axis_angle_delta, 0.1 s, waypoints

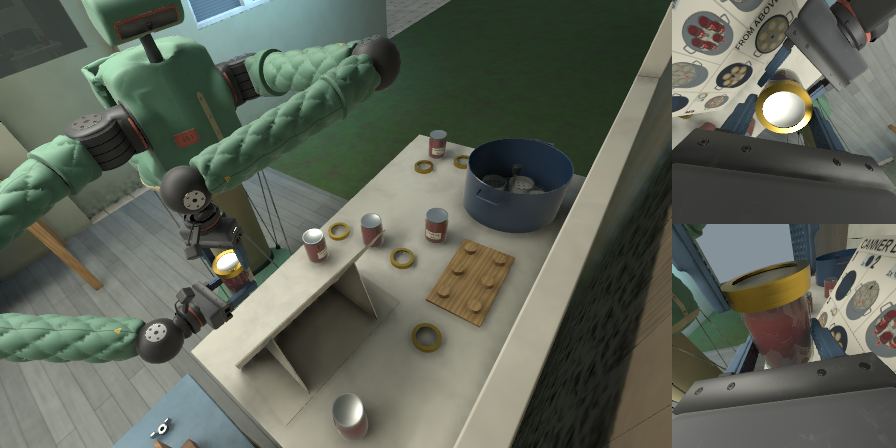R 603 -176 991, -17 98 -14, 98 17 0, 67. L 605 -183 1063, 0 0 -100, -79 -62 0, 71. Base. Camera 1180 -261 1621, -60 40 -70, 66 74 -14

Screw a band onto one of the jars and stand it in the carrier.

right position: 0.0 0.0 0.0; rotation: -0.18 0.94 0.28 0.2; gripper: 6.2
left position: 0.0 0.0 0.1; rotation: 0.00 0.00 -1.00 40.6; gripper: 6.1
base: 0.0 0.0 0.0
